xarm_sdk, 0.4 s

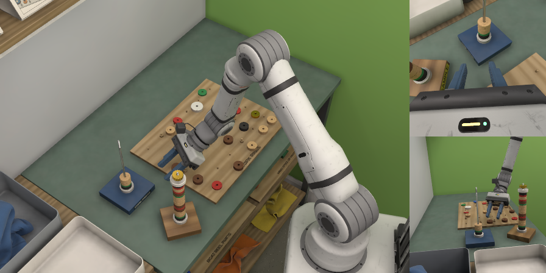R 549 -207 876, 63 43 -64, 57 -82 1, 43. Base. Camera 242 740 2175, 13 -64 -76, -98 -20 0
arm.set_servo_cartesian([549.0, -207.2, 876.3, 179.2, -50.1, 35.5])
arm.set_gripper_position(331)
base.move(0.0, 0.0, 0.0)

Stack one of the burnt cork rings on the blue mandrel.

arm.set_servo_cartesian([472.5, -230.8, 861.9, 179.3, -50.0, 35.5])
